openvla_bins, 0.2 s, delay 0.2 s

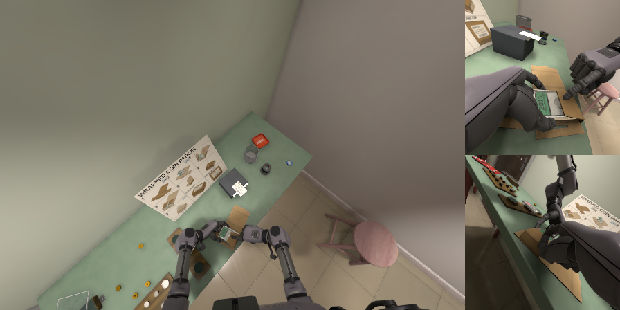R 59 438 854, -34 34 88, -93 -25 -26, 0, tips 33 78 94, 26 110 121, 5 40 64, -11 38 58, -27 36 55. L -46 425 857, 68 55 49, -33 82 -46, 38, tips 15 -11 124, 24 -83 126, 5 -44 63, -12 -43 56, -28 -39 51. Base. Camera 1834, 0 -41 -91

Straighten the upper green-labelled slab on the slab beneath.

128 128 128 128 128 128 0 128 128 128 128 127 128 128 128 128 128 128 128 128 128 128 129 128 128 128 128 128 60 128 128 128 128 128 128 128 128 128 128 128 128 128 128 128 128 128 128
